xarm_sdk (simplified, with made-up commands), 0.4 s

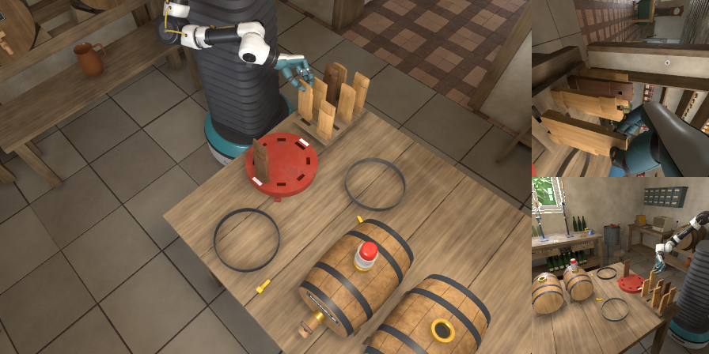R 492 -325 982, 75 -24 -62, 31 95 0, 8, tips 15 35 124, 24 58 126, 6 57 125, -9 40 58, -21 39 53. Base. Camera 874 -1169 1909, -30 43 -85, 87 50 -5
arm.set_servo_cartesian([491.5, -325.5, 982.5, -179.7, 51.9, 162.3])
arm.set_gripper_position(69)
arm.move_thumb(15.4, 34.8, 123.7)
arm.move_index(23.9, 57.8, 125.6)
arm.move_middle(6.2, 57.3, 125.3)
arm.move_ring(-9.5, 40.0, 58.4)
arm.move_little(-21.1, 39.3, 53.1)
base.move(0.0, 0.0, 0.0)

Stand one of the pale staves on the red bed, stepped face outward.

arm.set_servo_cartesian([512.6, -376.8, 996.2, -179.0, 51.8, 148.5])
arm.set_gripper_position(0)
arm.move_thumb(16.9, 50.5, 118.1)
arm.move_index(22.6, 49.8, 122.9)
arm.move_middle(5.6, 49.6, 121.9)
arm.move_ring(-10.4, 41.7, 56.1)
arm.move_little(-21.0, 40.4, 51.2)
base.move(0.1, -0.1, 0.0)
